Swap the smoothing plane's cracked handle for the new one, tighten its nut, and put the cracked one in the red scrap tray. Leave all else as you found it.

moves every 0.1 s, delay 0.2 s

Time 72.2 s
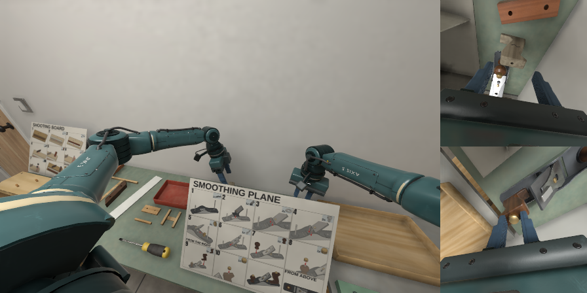C532 R578618343500600500407500537025e589547271 L508612368533594491525500597070e427551333

R500500500500498500500
hold
hold
R500500500500526500475
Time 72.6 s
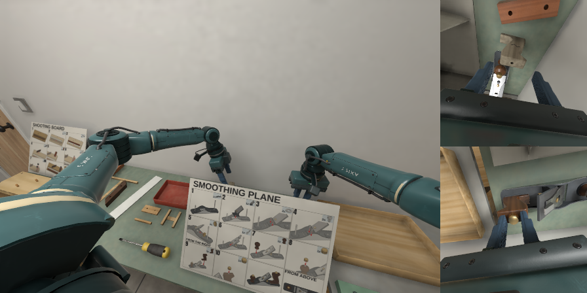C532 R578619343500600499401500517025e589547271 L508612368533594491525500597070e427551333

R500500500500551500500
R500500501500559500500
R501500500500559500500
R501500500500559499500
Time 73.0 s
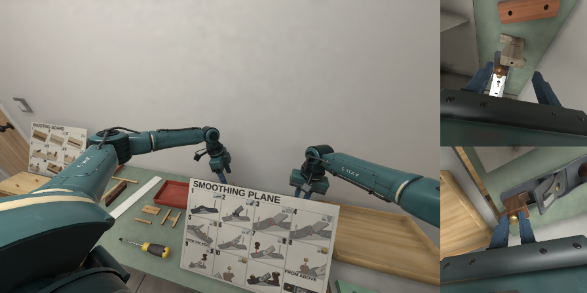C532 R578619343500600499421501561017e588547272 L508612368533594491525500597070e427551333

R501500500500560499500
R501499500501560500500e500494502
R501499500501560500500
R501499500500560500500
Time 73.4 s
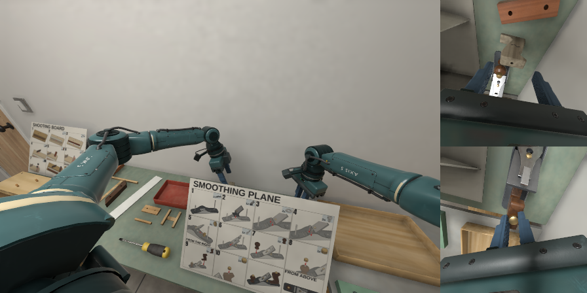C532 R578619343500600500498500600017e588545272 L508612368533594491525500597070e427551333

R501499500500559500500
R501499500500559500500
R501499500500559499500
R501499499500559499500
